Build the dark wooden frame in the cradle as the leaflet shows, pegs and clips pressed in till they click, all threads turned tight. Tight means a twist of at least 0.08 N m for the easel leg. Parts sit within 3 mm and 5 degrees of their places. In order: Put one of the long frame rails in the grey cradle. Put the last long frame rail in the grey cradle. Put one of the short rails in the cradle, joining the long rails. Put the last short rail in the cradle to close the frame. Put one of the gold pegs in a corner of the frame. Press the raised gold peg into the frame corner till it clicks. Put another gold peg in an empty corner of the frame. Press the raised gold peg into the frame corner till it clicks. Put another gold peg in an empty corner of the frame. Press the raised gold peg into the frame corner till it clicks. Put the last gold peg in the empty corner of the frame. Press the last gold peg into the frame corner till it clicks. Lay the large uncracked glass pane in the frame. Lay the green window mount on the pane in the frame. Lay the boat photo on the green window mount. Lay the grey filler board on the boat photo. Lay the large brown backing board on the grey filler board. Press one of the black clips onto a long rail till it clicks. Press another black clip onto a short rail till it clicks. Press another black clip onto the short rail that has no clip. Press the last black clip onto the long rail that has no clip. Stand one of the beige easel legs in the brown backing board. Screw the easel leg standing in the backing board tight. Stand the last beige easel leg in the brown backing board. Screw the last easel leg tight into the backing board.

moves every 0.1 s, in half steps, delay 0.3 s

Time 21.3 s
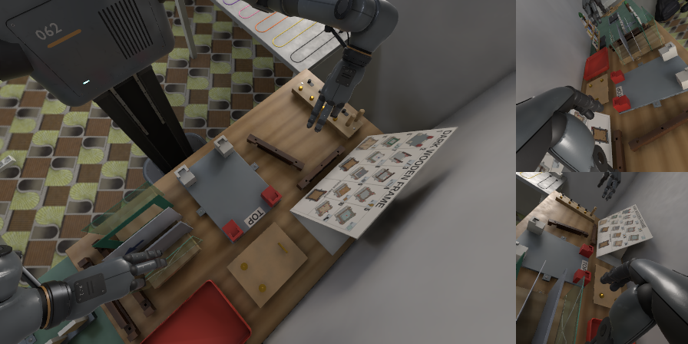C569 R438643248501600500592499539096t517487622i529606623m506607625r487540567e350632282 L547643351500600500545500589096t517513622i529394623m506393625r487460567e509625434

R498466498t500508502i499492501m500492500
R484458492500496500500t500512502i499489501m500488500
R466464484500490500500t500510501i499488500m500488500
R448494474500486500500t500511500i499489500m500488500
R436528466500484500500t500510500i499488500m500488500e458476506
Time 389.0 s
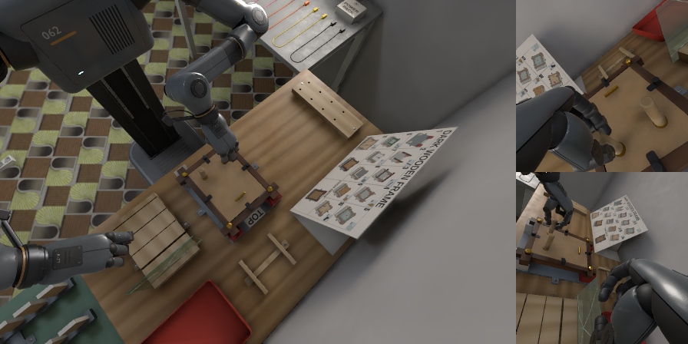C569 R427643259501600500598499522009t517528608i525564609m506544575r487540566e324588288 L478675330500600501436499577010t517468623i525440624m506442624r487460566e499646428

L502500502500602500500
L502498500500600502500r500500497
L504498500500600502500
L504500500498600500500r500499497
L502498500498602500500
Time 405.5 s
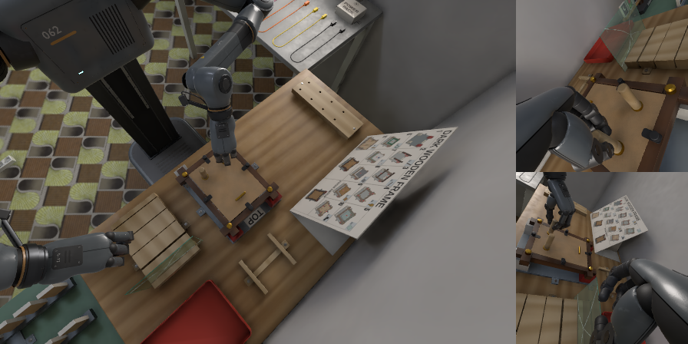C569 R427643259501600500598499522009t517528608i525564609m506544575r487540566e324588288 L478676331500600501491499600008t517465623i525441625m506441624r487459563e503637439

L502498498500600500500
L500498498500600500500r500499497
L500498498500602500500
L498498498500602500500
L498498500502604500500
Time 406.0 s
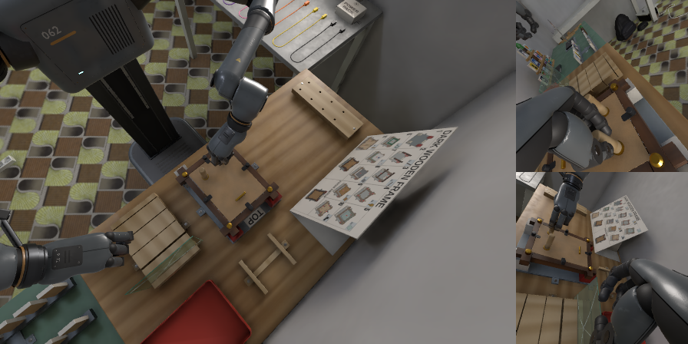C569 R427643259501600500598499522009t517528608i525564609m506544575r487540566e324588288 L479676331501600500576500566008t516465623i525441625m506441624r487459559e509625433

L498498500502604500500r500499499
L498498498500602498500
L498498498500602498500
L498498500500604498500
L498498500500588498500
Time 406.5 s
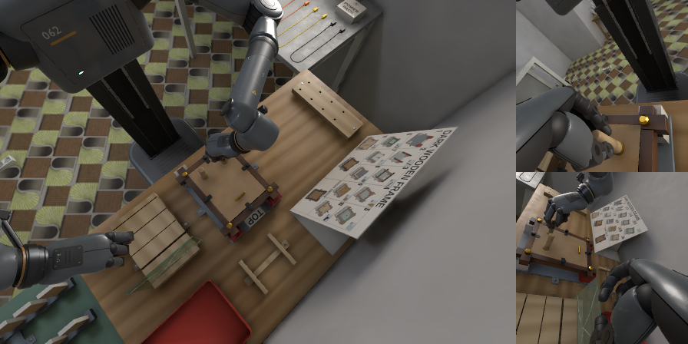C569 R427643259501600500598500522009t517528608i525564609m506544575r487540566e324588288 L479676330499600498597501476008t516465623i525441625m506441624r487458557e507626411

L498498500502546498500
hold
Lt504474489i499515494m500511494
L498498500500502500500
hold
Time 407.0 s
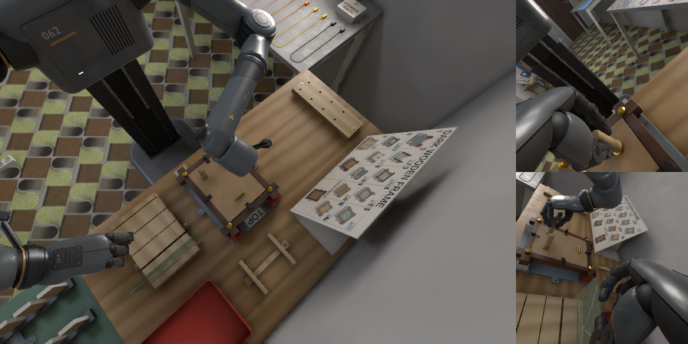C569 R427643259501600500598499522009t517528608i525564609m506544575r487540566e324588288 L479676330497600498560500420008t516465623i525441625m506441624r486457556e503625394

Lt503481493i499512496m500508497
L500498502500498500500t502488496i499507498m500505498
L500498502500496498500t500498500i500501500m500501500
L500498500502490498500t500501500i500499500m500499500
L500498500502478498500t500501500i500499500m500499500
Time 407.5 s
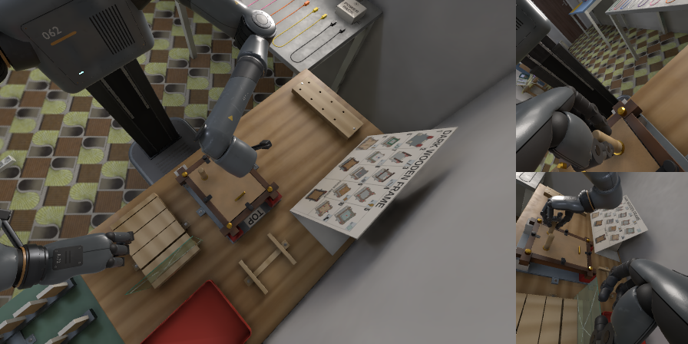C569 R427643259501600500598499522009t517528608i525564609m506544575r487540566e324588288 L479676330497600499560501420008t517466623i525441625m506441624r486457556e502625394

L500500502502456498500t500501499i500498499m500498499
L500500502500428500500t500501499i500498499m500498499
L500500502500406500500t500504500i501494500m500495500r500501503
L500500502500398502500t501504500i501495500m500496500r500501505
L500500502498398502500t501503500i500497500r500500506
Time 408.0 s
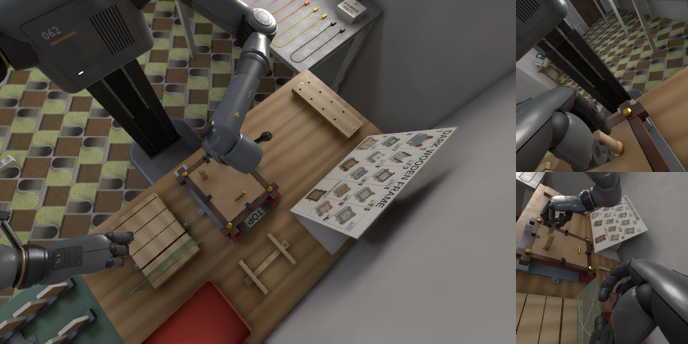C569 R427643259501600500598499522009t517528608i525564609m506544575r487540566e324588288 L479676330500600500578500438014t516469623i525438625m506439624r486457556e503626396

L500500502498398500500r500501506
L500500502500398500500i500501500r500501505
L500500502500398502500r500501504
L500500502498398500500
L500500500498398500500
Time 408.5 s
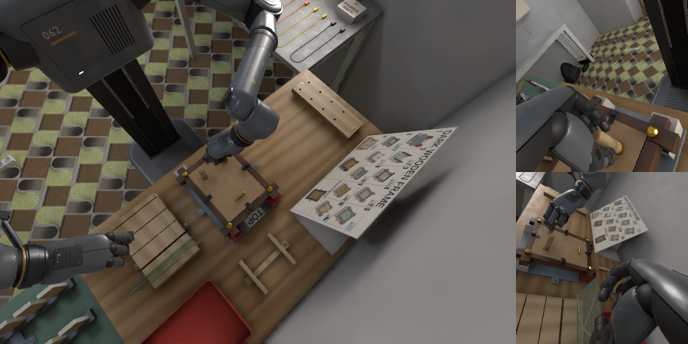C569 R427643259501600500597499522009t517528608i525564609m506544575r487540566e324588288 L479676330500600501596500528022t517472623i525434625m506434624r487459563e507629418

L496500500498400500500
L496500500498398500500
L496500500500398500500
L498500498500398500500
L498500496500398498500
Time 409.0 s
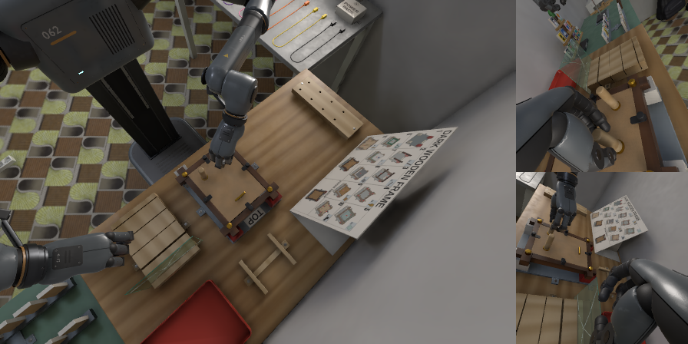C569 R427643259501600500597499522009t517528608i525564609m506544575r487540566e324588288 L478676331499600502532499595021t517472623i525434625m506434624r487459566e506629438

L500500496500396498500
L500500498498396498500
L498498498498420498500
L498498500500462498500
L500500500502490498500
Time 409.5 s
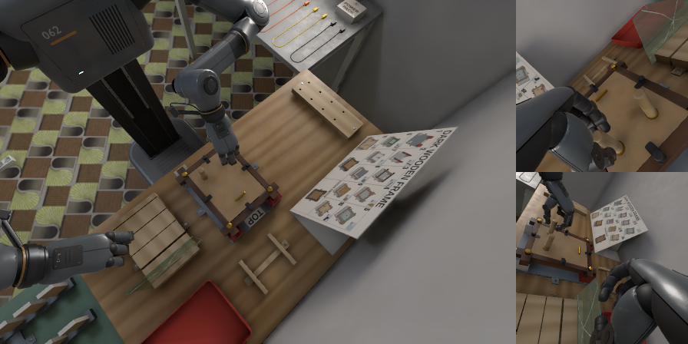C569 R427643259501600500598499522009t517528608i525564609m506544575r487540566e324588288 L478676330497600500440498580021t517472623i525434625m506434624r487459566e500644434

hold
hold
Lt500496501i499505500m500504501
L498500500500504500500
L498500500502508498500t500496500i499506500m500505500
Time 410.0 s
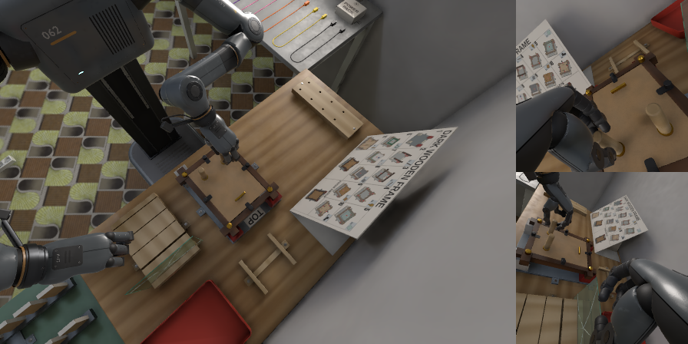C569 R427643259501600500598499522009t517528608i525564609m506544575r487540566e324588288 L479676330498600500421499561021t517472623i525434625m506434624r487459566e496651425

L498500502502512498500t500494500i499506500m500506500
L498502502500518500500t500494500i500504500m500506500
L500502502500528500500t500499499i500503499m500501499
L500502502500550500500t501489496i499507497m500505497r500500499
L502502502500576500500t502479491i499512495m500509494r500500497
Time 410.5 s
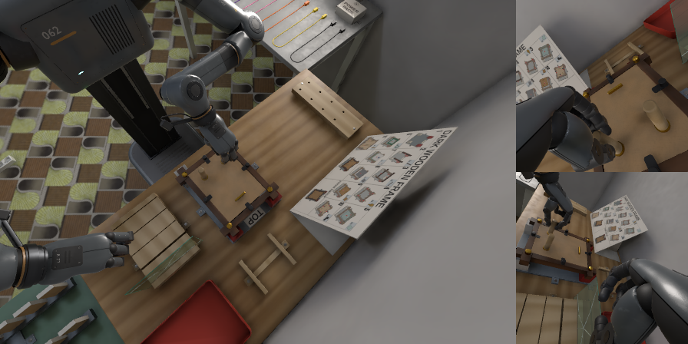C569 R427643259501600500598499522009t517528608i525564609m506544575r487540566e324588288 L478676330499600500425499566011t517468624i525440626m506440625r487459566e496650425

L502500504500594500500t503472488i499515494m500513494
L502500504500600500500i499515494m500512494r500500497
L502500502500600500500r500500497
L504500500500600500500
L504498500500600500500r500500497
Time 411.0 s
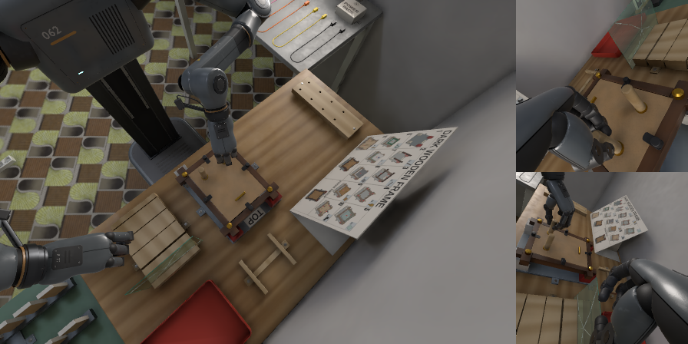C569 R427643259501600500598499522009t517528608i525564609m506544575r487540566e324588288 L478676330500600501480499598008t517466623i525441625m506441624r487459564e501641437

L504498498500600500500
L502498498500600502500r500499497
L500498498500600502500
L498498498500602500500
L498498498500604500500r500499498
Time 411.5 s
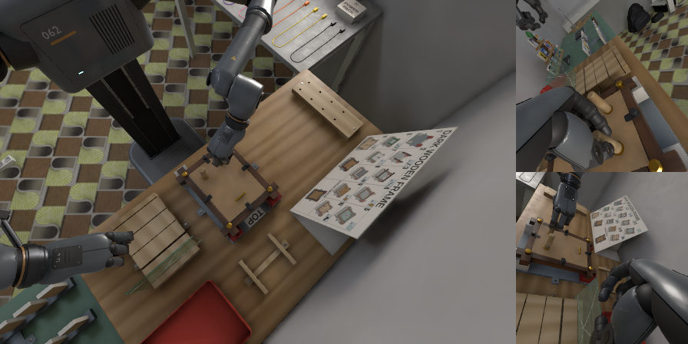C569 R427643259501600500598499522009t517528608i525564609m506544575r487540566e324588288 L478676331501600500568499574008t517466623i525441625m506441624r487459560e508626435

L498498498500602500500
L500498498500600498500
L500500498500602498500
L498498498500602500500
L498498498502600500500
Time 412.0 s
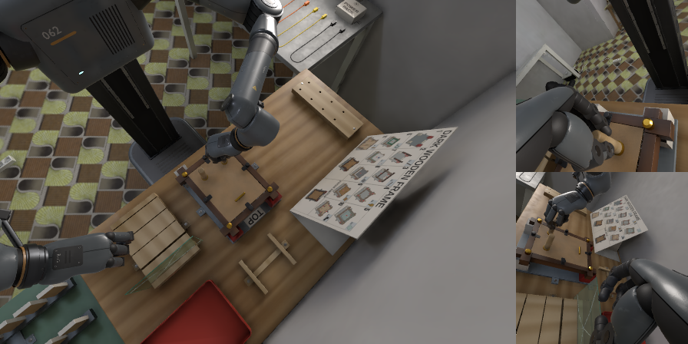C569 R427643259501600500598500522009t517528608i525564609m506544575r487540566e324588288 L479676330499600498599501489008t517465623i525441625m506441624r486458557e508627414

L498498498502572498500
L498498498500532498500
hold
hold
Lt502477491i499514495m500511495
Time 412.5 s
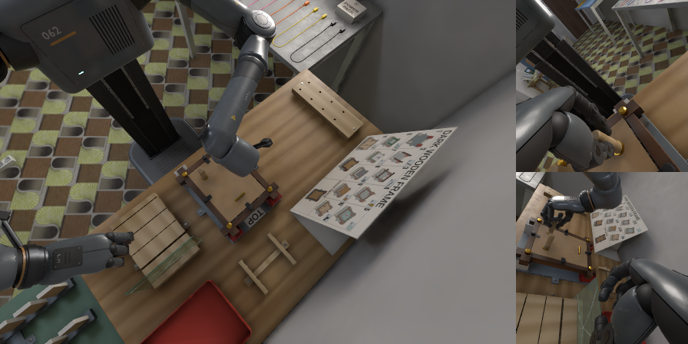C569 R427643259501600500598499522009t517528608i525564609m506544575r487540566e324588288 L479676330497600499562501422008t517465623i525441625m506441624r486458556e502626395

L498498500500498498500t501489497i500506498m500505498
L498498500502496498500t500501500i500499500m500499500
L500498500502486498500
L500498500502472498500t500501500i500498500m500498500
L500500502500444500500t500501500i500498500m500498500
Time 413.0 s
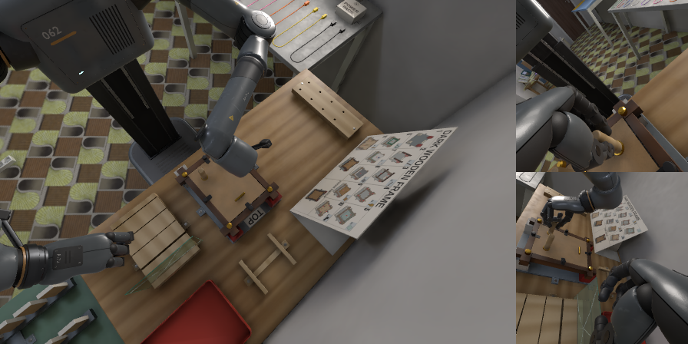C569 R427643259501600500598499522009t517528608i525564609m506544575r487540566e324588288 L479676330498600499562500421009t517466623i525441625m506441624r486458556e502625394

L500500502500416500500t500503500i500497500m500496500
L500500504500402500500t500504500i500495500r500501504
L500500504500398500500r500502506
L500500502500398502500i500498500r500503507
L500500500500398500500m500499500r500501506
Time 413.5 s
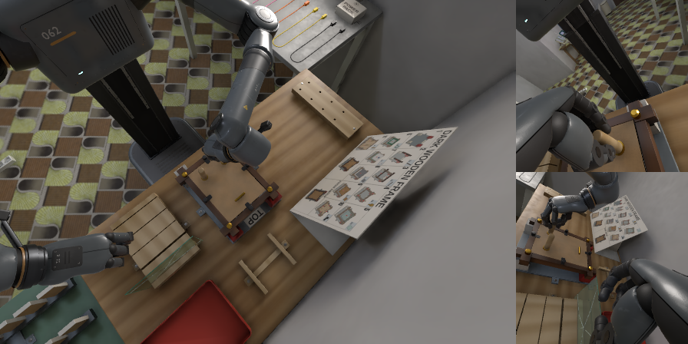C569 R427643259501600500598499522009t517528608i525564609m506544575r487540566e324588288 L479676330500600500592500462016t517470623i525437625m506437624r486458556e504627401

L500500502500396500500r500500504
L500500502498398500500r500499503
L500500502498398500500
L498500502500398500500r500500501
L496500500500398500500
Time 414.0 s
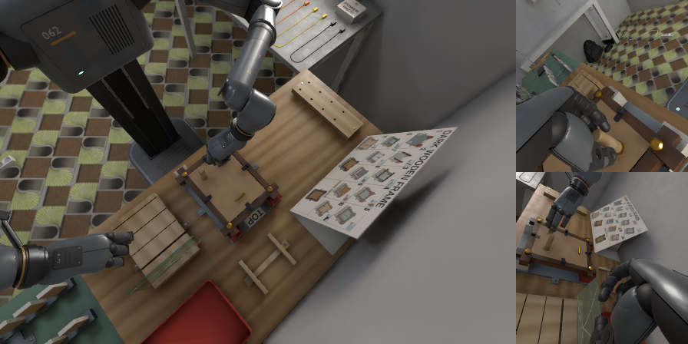C569 R427643259501600500598499522009t517528608i525564609m506544575r487540566e324588288 L479676330500600502584499555021t517472623i525434625m506434624r487460565e508630425

L496502498498398500500
L496502498498398498500
L498500498500398498500
L498498498500398498500
L498500498500398498500
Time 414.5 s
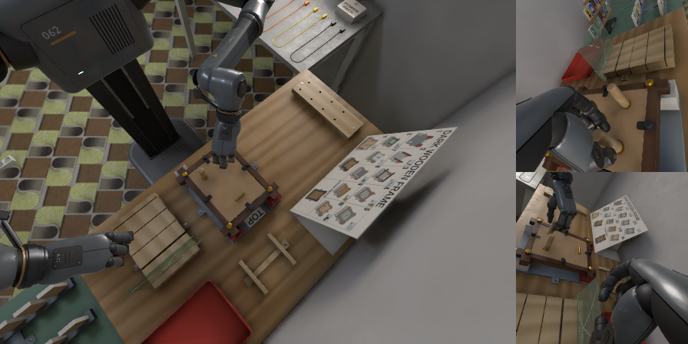C569 R427643259501600500598499522009t517528608i525564609m506544575r487540566e324588288 L478676330498600502502498600022t517472623i525434625m506434625r487460567e505633440

L498500496500402498500
L498498498500436498500
L500500500502476498500
L500500502
hold
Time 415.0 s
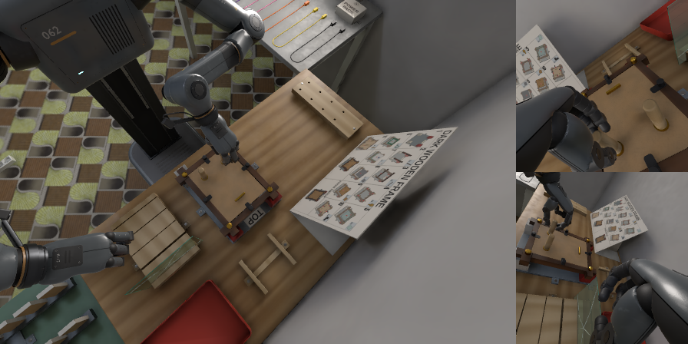C569 R427643259501600500598499522009t517528608i525564609m506544575r487540566e324588288 L478676329496600499422498563022t517472623i525434625m506434625r487460567e496650427

Lt500498500i500504500m500502500
L500500500500502498500t500495500i499506500m500505500
L500500500500506498500i499507499
L500500502500510498500t500496500i499507499m500505500
L500500502500514498500t500496500i500502500m500505500
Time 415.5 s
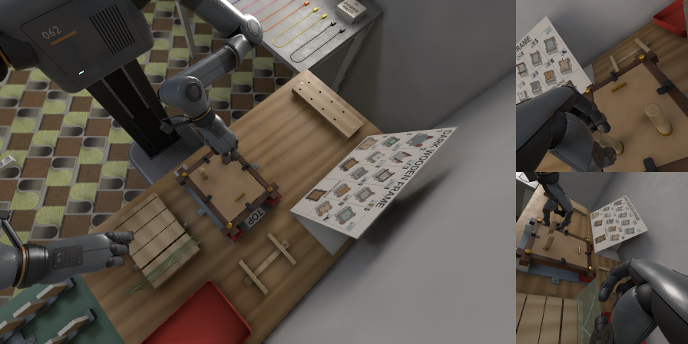C569 R427643259501600500598499522009t517528608i525564609m506544575r487540566e324588288 L478676330497600500419498559019t517471623i525436625m506435625r487460567e495652424

L500500502500522498500t500501500m500505500
L500502502500534500500t500495499i500504499m500502499
L502502502500560500500t501485495i499509497m500506497r500500497
L500502504500586500500t502475491i499514495m500509495
L502500504500600500500t503472488i499515494m500511494r500500497
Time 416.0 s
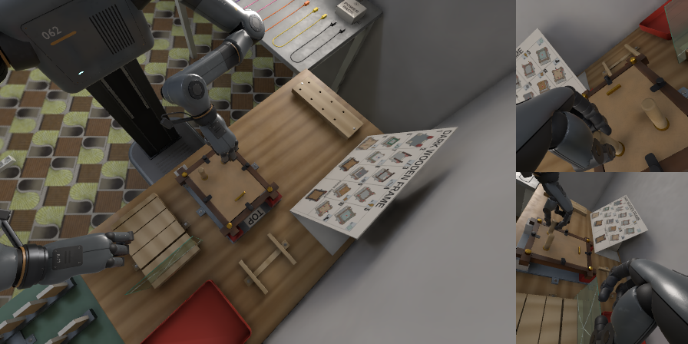C569 R427643259501600500598499522009t517528608i525564609m506544575r487540566e324588288 L478676330499600500429499571012t517469624i525440625m506441625r487460567e496650427

L504500504500602500500r500500497
L504500502500602500500i499517494m500513494r500500497
L504500500500602500500i499517493r500500497
L504500500500602500500r500500497
L504498500500602502500
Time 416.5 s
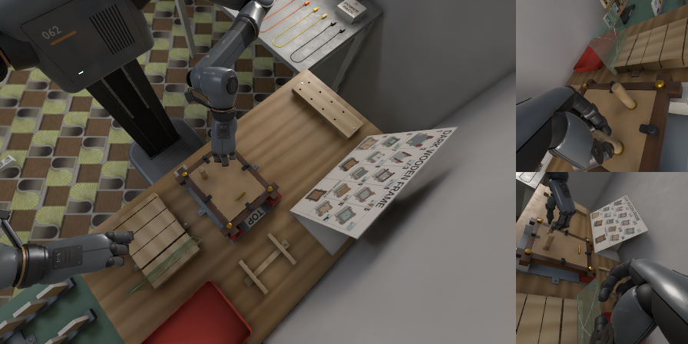C569 R427643259501600500598499522009t517528608i525564609m506544575r487540566e324588288 L478676331500600501506499600008t517465623i525441625m506441624r487460563e503636440

L502498500500602502500r500499497
L500498498500604500500
L500498498500606500500
L500498498500604500500r500499499
L498500498502604500500
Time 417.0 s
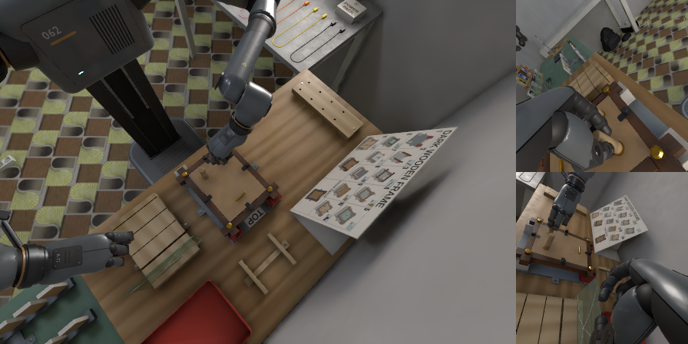C569 R427643259501600500598499522009t517528608i525564609m506544575r487540566e324588288 L479676331500600499585501553008t517466623i525441625m506442624r487459558e508626431

L498498498502600498500
L498498500502566498500
hold
L500498502500504500500
hold
